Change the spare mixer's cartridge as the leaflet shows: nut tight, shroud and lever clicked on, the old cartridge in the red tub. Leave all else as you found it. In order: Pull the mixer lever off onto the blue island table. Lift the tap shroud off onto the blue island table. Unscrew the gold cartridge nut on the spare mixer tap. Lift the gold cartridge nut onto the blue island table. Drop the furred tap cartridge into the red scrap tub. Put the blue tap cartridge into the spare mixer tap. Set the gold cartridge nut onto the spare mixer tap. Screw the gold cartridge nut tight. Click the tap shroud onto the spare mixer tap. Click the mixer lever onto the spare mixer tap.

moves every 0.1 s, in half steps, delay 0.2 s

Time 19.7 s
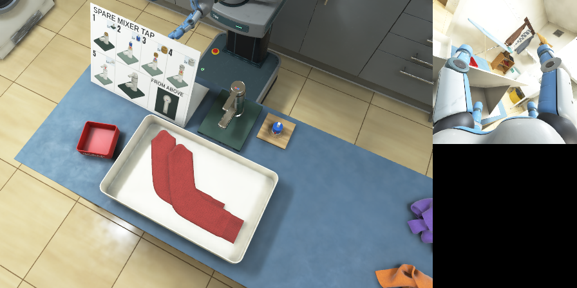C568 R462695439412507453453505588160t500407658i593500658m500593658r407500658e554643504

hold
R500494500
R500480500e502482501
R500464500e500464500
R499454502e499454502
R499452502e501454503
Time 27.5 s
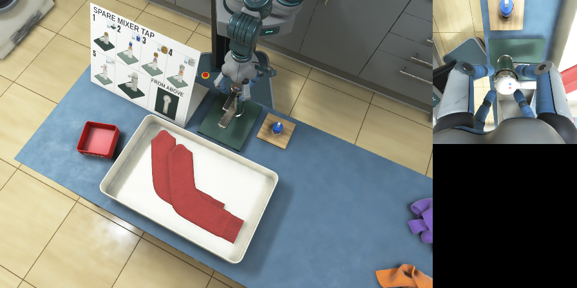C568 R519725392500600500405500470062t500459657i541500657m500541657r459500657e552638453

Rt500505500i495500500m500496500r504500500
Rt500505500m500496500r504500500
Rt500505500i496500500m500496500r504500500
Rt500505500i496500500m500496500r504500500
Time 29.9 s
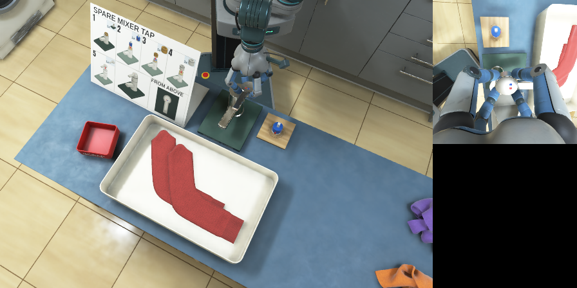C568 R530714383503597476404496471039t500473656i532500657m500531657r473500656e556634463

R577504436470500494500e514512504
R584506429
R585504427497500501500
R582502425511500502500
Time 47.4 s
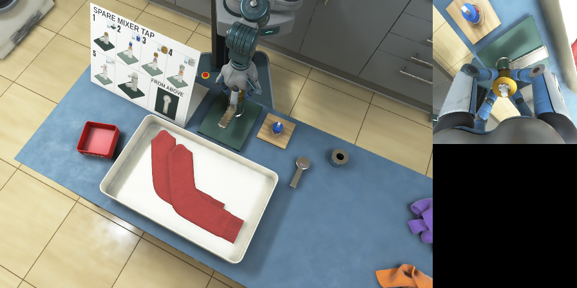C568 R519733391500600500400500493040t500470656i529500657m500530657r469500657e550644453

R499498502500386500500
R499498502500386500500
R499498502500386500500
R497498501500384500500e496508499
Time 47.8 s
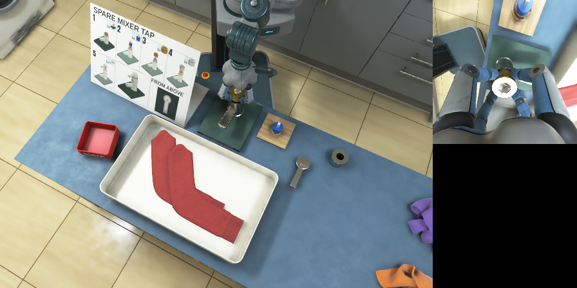C568 R519733391500600499438499422040t500470656i529500657m500530657r469500657e550645453

R497498501502384501500
R497498501502386501500
R497498501500386500500
R497498501500386500500e498508503
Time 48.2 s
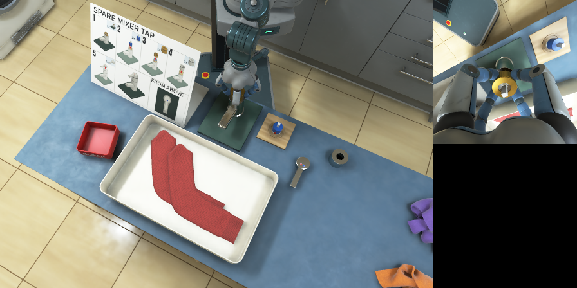C568 R519733392500600500507500400040t500470656i529500657m500530657r469500657e550646453

R498498499500386500500
R498498499502386501500
R498498499499386502500
R498498499499386502500e499508504
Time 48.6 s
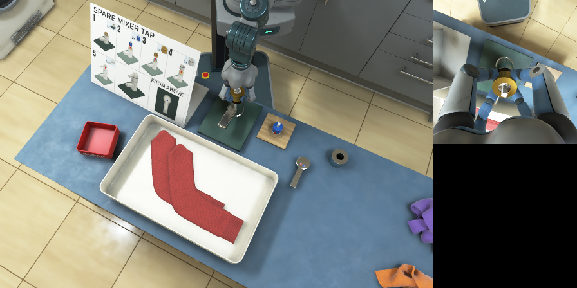C568 R519733392501600500578499438040t500470656i529500657m500530657r469500657e549647454

R498498499499384502500
R498498499500386500500
R498498499500396500500
R498498499499412502500
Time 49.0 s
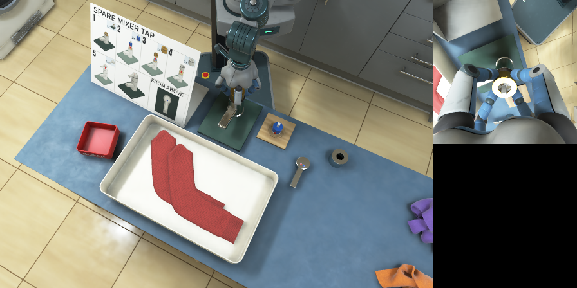C568 R519733392500600500599500516040t500470656i529500657m500530657r469500657e549648454

R498498499499446502500e501508503
hold
hold
hold
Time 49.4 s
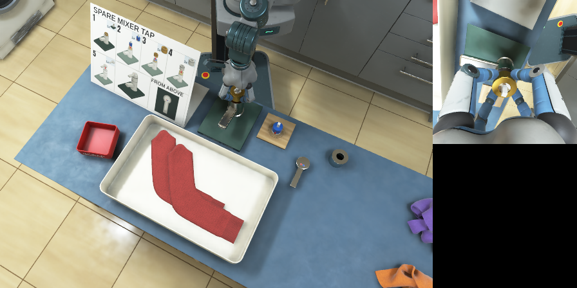C568 R519733392500600500577499563040t500470656i529500657m500530657r469500657e549649454

Rt500520491i469499483m501469483r531499484
R499498497499506502500t500507498i489500496m500489496r511500496
R499498497499510502500t500499500i501500500m500501500r499500500
R499498497500520500500t500497500i503500500m500503500r497500500
R498498499500554500500t500497500i503500500m500503500r497500500
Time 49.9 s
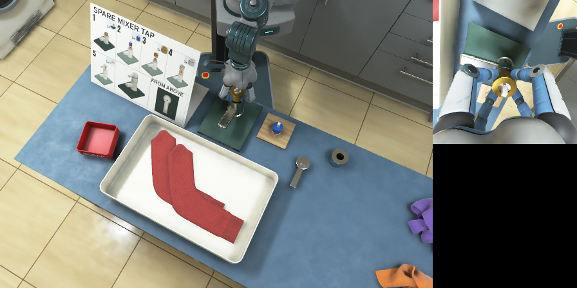C568 R519733392500600500579500562042t500469657i530500657m500531657r469500657e549649455

R500500500500592500500
R502500501500610500500t500499500
R500500500500614500500i502500500m500501500e500498500
R500500500500614500500t500499500m500502500r499500500
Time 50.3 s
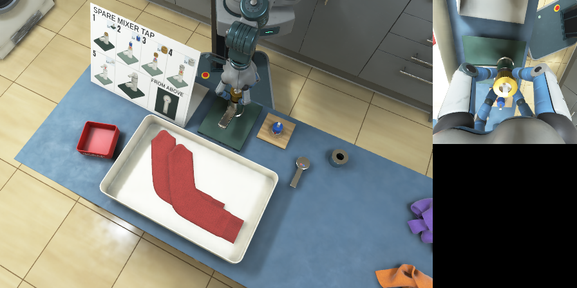C568 R519733392500600500600500509049t500466657i533500657m500534657r465500657e549647454

R502502501500614500500i502500500
R500502500500614500500t500498500i502500500r498500500
R500500500500616500500t500498501m500501500e499500497
R500500500498616499500m500501500
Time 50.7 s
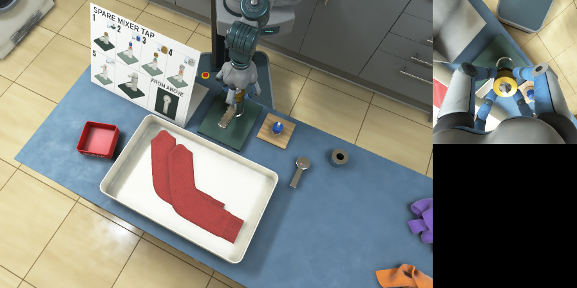C568 R519733392500600500580500441051t500465657i536500657m500536657r465500657e550646454

R500500500498614499500
R500500500501614498500
R498498499501614498500
R500500500500614500500e500502500
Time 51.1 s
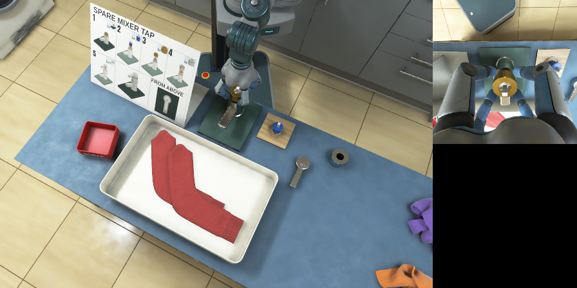C568 R519733392500600500510500400054t500463657i537500657m500537657r463500657e550645453

R500500500500614500500
R502500501498614499500
R498500499498614499500
R500500500500614500500
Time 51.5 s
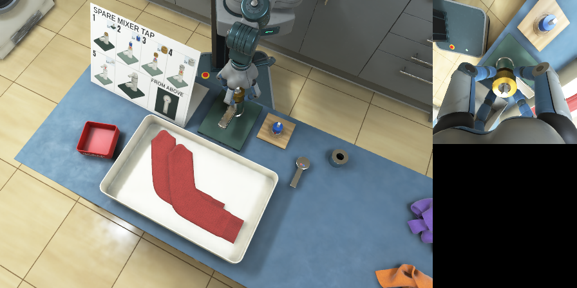C568 R519733391500600500425500433054t500463657i537500657m500537657r463500657e550645453

R499498502500614500500e500498500
R500500500500614500500
R499500502500614500500
R500500500500614500500
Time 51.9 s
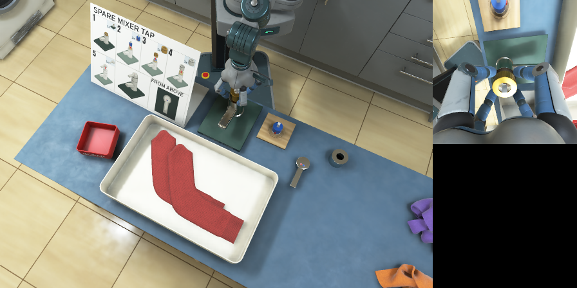C568 R519733392500600500400500500054t500463657i537500657m500537657r463500657e550644452

R500500500498614499500e498502503
R500500500498614499500
R500500500500614500500
R498500499500614500500
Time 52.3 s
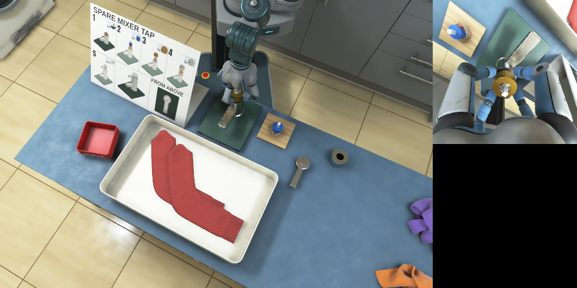C568 R519733392500600500433500574054t500463657i537500657m500537657r463500657e550644452

R500500500500606500500
R499498502500568500500
R500500500500526500500
hold
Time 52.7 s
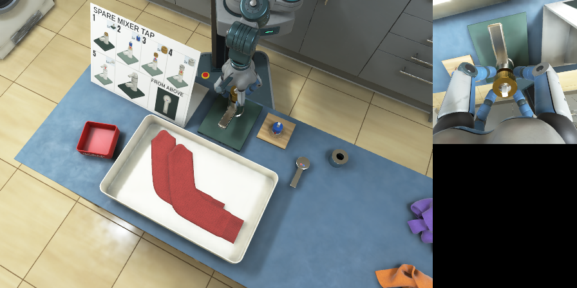C568 R519733392500600500504500600054t500463657i537500657m500537657r463500657e550642452

hold
R500500500500498500500t500505500i496500500m500495500r504500500
R500500500500494500500
R500500500500492500500t500505500i496500500
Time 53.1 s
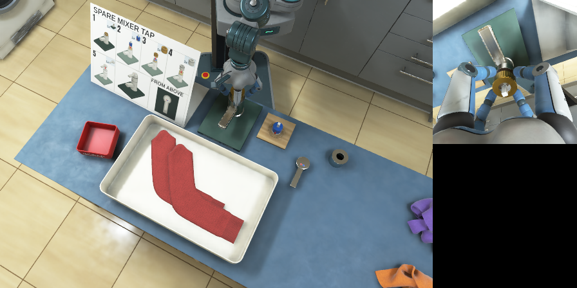C568 R519733392500600500508500600052t500464658i536500657m500536657r464500657e550642452

R500500500500482500500t500505500i496500500m500495500r504500500
R500500500500448500500t500500499i496500500m500501500e499508502
R500500500500410500500t500502499i499500500m500498499r501500500
R500500500500390500500t500512495i484500494m500482493r516500494
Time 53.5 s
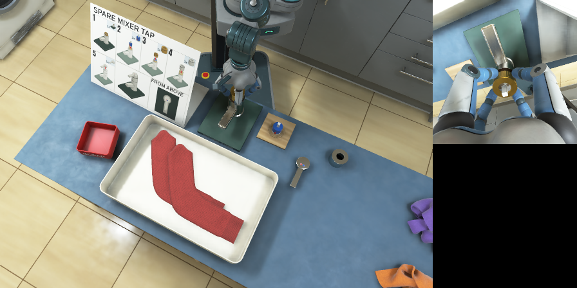C568 R519733391500600500490500599045t500468658i532500658m500533658r467500657e550643452

R500500500500386500500t500523490i469500484m500467484r531500485
R500498500500384500500t500529485i459500475m500458475r540500476e499504502
R500498500500384500500i461500476
R500498500500386500500t500527486
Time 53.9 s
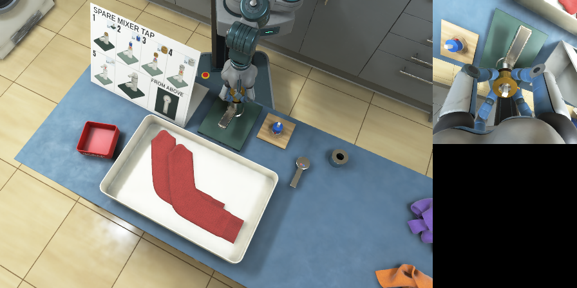C568 R519733391500600500420500561041t500470657i530500657m500531657r469500657e550643452

R500498500500386500500e499506504
R499498502500386500500
R497498501500384500500
R498498499500386500500
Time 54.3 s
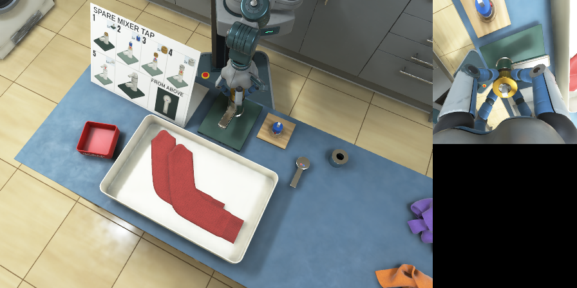C568 R519733392500600500404500472041t500470656i530500657m500531657r470500657e550644453

R498498499500386500500e499508504
R498498499500386500500
R498498499500386500500
R498498499500386500500
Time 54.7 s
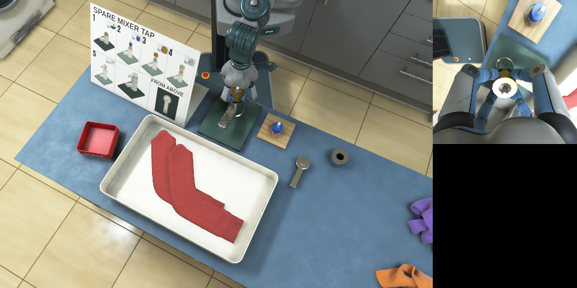C568 R519733392500600500448500415041t500470656i530500657m500531657r469500657e550645453

R498498499500384500500e499504502
R498498499500384500500
R498498499500386500500
R499498497500386500500e499508502
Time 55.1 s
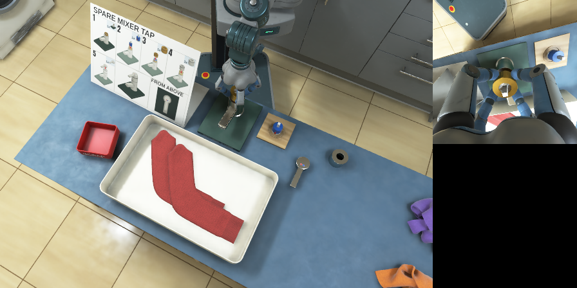C568 R519733392500600500528500404041t500470656i530500657m500531657r470500657e549646454

R501498498499386502500
R501498498499384502500
R501498498500384500500
R501498498500386500500e499508502
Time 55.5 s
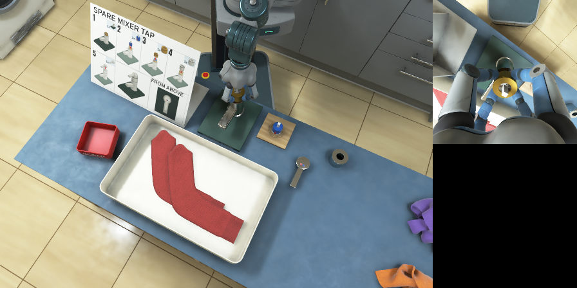C568 R519733392500600500590500456041t500470656i530500657m500531657r470500657e549647454

R501498498499386502500
R500498500499386502500
R500498500500392500500
R500498500500432500500e498506503
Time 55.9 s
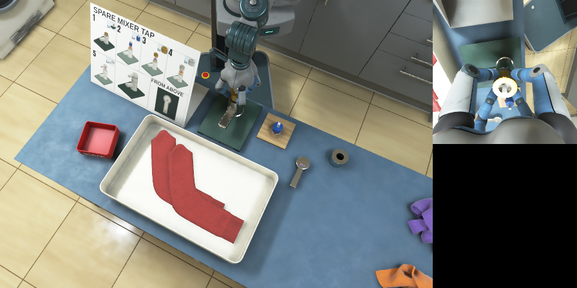C568 R519733392500600500593500537041t500470656i530500657m500531657r470500657e549648454

R500498500500474500500
hold
hold
hold
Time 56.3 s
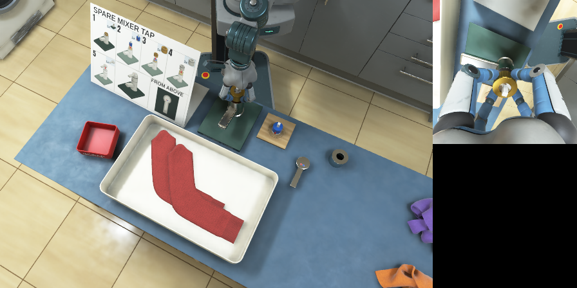C568 R519733392500600500577499563041t500470656i530500657m500531657r470500656e549649454

Rt500526487
hold
R500496500
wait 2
R500496500499502502500t500514494i479500490m500478490r521500490
R500496500499504502500t500499500i499500500m500499500r499500500
R500496500500508500500t500498500i502500500m500502500r498500500
R501496498500518500500t500496500i504500500m500504500r496500500
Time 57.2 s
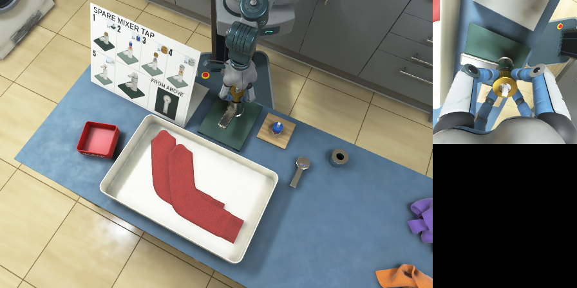C568 R519733392500600500578500562043t500469657i531500657m500531657r469500657e549649455

R501498498500554500500
R500500500500590500500r498500500
R499502502500610500500i501500500m500502500e500500500
R500502500500614500500t500498500i502500500r499500500
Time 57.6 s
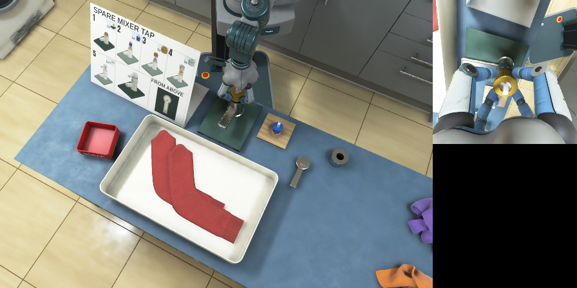C568 R519732391500600500592500539050t500466657i534500657m500535657r465500657e549647454

R500500500498614499500r498500500
R500500500498614499500t500498500m500501500
R499500502501616498500t500499501r499500501
R500500500501616498500e499500497
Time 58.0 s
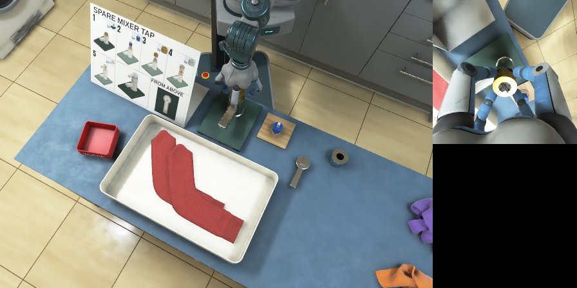C568 R519732391500600499591500459053t500464657i536500657m500536657r464500657e550646454

R500500500500614500500i501500500
R500498500500614500500
R500500500500614500500
R500502500500614500500e500500500
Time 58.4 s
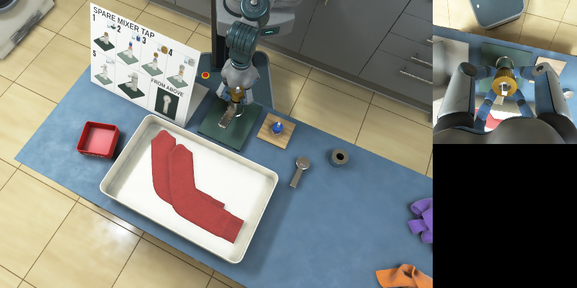C568 R519732392500600500530500405055t500463658i537500657m500537657r463500658e550646454

R500500500500614500500
R500498500498614499500
R498500499498614499500
R500500500498614499500
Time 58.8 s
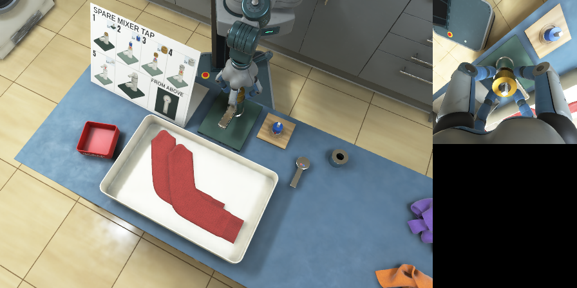C568 R519732392499600500450500414055t500463658i537500657m500537657r463500658e550645453

R501500503501614498500e498500499
R500500500501614498500
R500500500500614500500
R498500499500614500500
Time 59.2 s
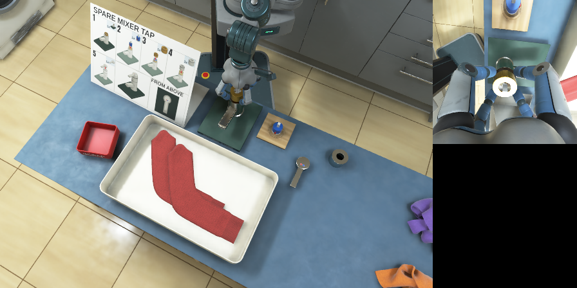C568 R519732392500600500401500490055t500463658i537500657m500537657r463500658e550644453

R500500500500614500500e501500503
R498498499500614500500
R500498500500614500500
R500500500500616500500
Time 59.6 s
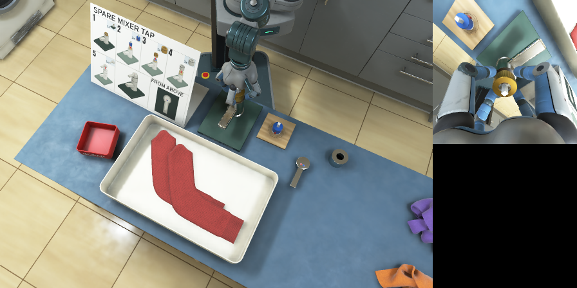C568 R519732391500600500419500558055t500463658i537500657m500537657r463500658e550644452

R500500500499614502500
R499500502500606500500e501498503
R500500500500568500500
R500500500500526500500
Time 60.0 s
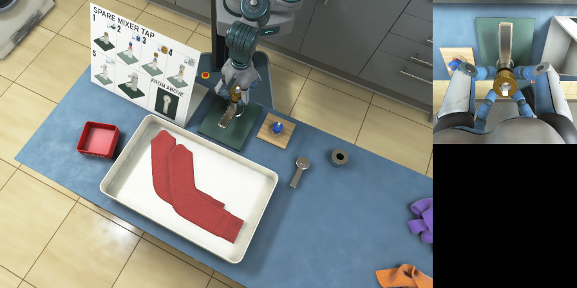C568 R519732392500600500497500600055t500463658i537500657m500537657r463500658e550642452

hold
hold
hold
hold
